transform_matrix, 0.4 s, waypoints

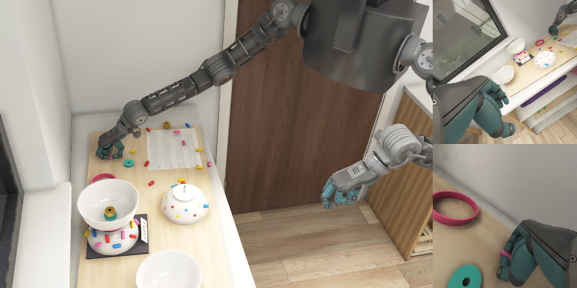R 581 -616 8, 2 -1 -100, 77 -64 2, 3, tips 18 33 106, 18 60 108, 6 43 74, -10 40 66. L 518 242 313, 0 0 -100, -77 64 0, 40, tips 15 -19 125, 23 -74 125, 6 -74 125, -10 -40 66. Base. Camera 1408 492 1183, -62 -46 -63, -62 78 4
right matrix: 0.641 0.768 0.017 0.581 0.768 -0.641 -0.012 -0.616 0.002 0.021 -1.000 0.008; gripper: 0.003; thumb: 0.018 0.033 0.106; index: 0.018 0.060 0.108; middle: 0.006 0.043 0.074; ring: -0.010 0.040 0.066
left matrix: -0.644 -0.765 0.001 0.518 -0.765 0.644 0.000 0.242 -0.001 0.000 -1.000 0.313; gripper: 0.040; thumb: 0.015 -0.019 0.125; index: 0.023 -0.074 0.125; middle: 0.006 -0.074 0.125; ring: -0.010 -0.040 0.066
base: 0.000 0.000 0.000

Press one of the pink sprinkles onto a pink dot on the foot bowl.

right matrix: 0.641 0.767 0.018 0.581 0.768 -0.641 -0.012 -0.615 0.002 0.022 -1.000 0.012; gripper: 0.000; thumb: 0.018 0.035 0.105; index: 0.019 0.055 0.106; middle: 0.006 0.043 0.073; ring: -0.010 0.040 0.065
left matrix: -0.643 -0.765 0.001 0.518 -0.765 0.643 0.000 0.242 -0.001 0.000 -1.000 0.313; thumb: 0.015 -0.019 0.124; middle: 0.006 -0.075 0.125
